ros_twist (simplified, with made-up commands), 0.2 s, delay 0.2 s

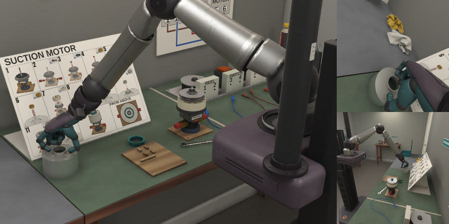R 613 315 55, -1 0 -100, 68 74 0, 32, tips 16 15 108, 16 79 108, 6 43 74, -10 40 66, -21 39 59. Base. Camera -594 898 808, 70 -57 -43, -63 -78 2

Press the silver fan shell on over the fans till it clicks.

twist: {linear: {x: 0.000, y: 0.000, z: 0.000}, angular: {x: 0.00, y: 0.00, z: 0.00}}
gripper: {position: 0.020}
thumb: {thumb_x: -0.001, thumb_y: 0.010, thumb_z: 0.002}
index: {index_x: -0.001, index_y: -0.018, index_z: 0.001}
middle: {middle_x: 0.000, middle_y: 0.000, middle_z: 0.000}
ring: {ring_x: 0.000, ring_y: 0.000, ring_z: 0.000}
little: {little_x: 0.000, little_y: 0.000, little_z: 0.000}
cmd_vel: {linear: {x: 0.000, y: 0.000}, angular: {z: 0.00}}
